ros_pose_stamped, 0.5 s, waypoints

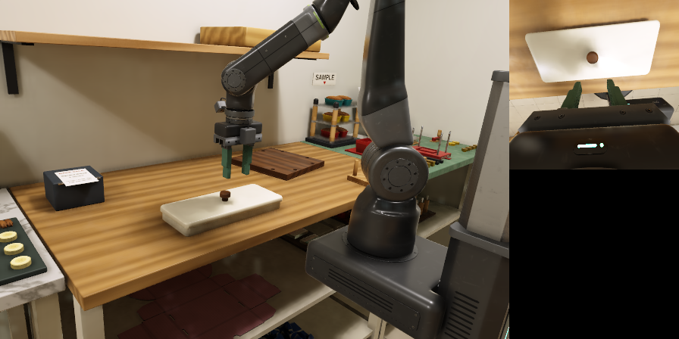R 362 182 989, 1 0 -100, -1 -100 0, 48. Base. Camera -310 741 1270, 70 -65 -30, -66 -75 6
pose: {position: {x: 0.3617, y: 0.1822, z: 0.9889}, orientation: {x: -1.000, y: 0.004, z: -0.003, w: 0.001}}
gripper: {position: 0.0481}
base: {forward: 0.0000, left: 0.0000, turn_left: 0.000}

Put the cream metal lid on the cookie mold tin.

pose: {position: {x: 0.2905, y: 0.1818, z: 1.0105}, orientation: {x: -1.000, y: 0.004, z: -0.001, w: 0.000}}
base: {forward: 0.0000, left: 0.0002, turn_left: 0.000}
